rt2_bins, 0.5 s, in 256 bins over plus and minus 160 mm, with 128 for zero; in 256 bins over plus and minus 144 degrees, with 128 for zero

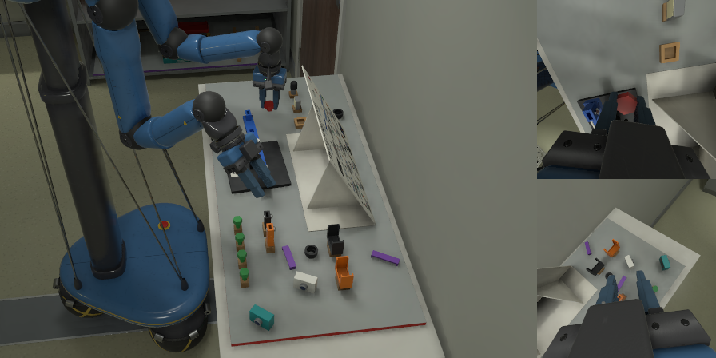R 392 -502 299, 50 -47 -73, -68 -73 0, 33. L 478 12 146, 1 0 -100, 94 -35 1, 30. Base. Camera 257 -1551 1348, 10 71 -70, 99 -13 0

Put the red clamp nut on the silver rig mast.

0 128 128 128 128 128 128 165 94 36 149 128 128 158 203 128 128 128
